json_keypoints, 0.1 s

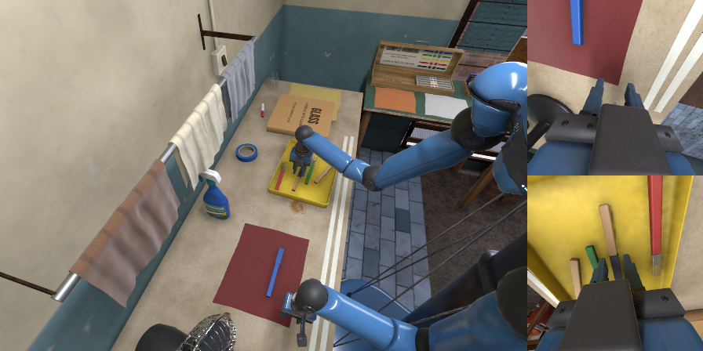R 522 -434 887, 0 0 -100, 99 -11 0, 30. L 438 186 897, 17 0 -99, -98 3 -17, 40. Base. Camera 449 448 1845, 18 -64 -75, -97 -26 -1
{"right": {"points": [521.5, -433.8, 1007.0, 497.2, -430.9, 886.9, 546.8, -436.3, 887.1]}, "left": {"points": [416.9, 186.2, 1014.9, 408.0, 186.9, 891.5, 467.2, 185.3, 901.8]}, "base": [0.0, 0.0, 0.000]}

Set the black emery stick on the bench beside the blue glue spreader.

{"right": {"points": [521.3, -436.4, 995.2, 497.1, -433.5, 875.1, 546.7, -438.9, 875.3]}, "base": [0.2, -0.1, 0.000]}
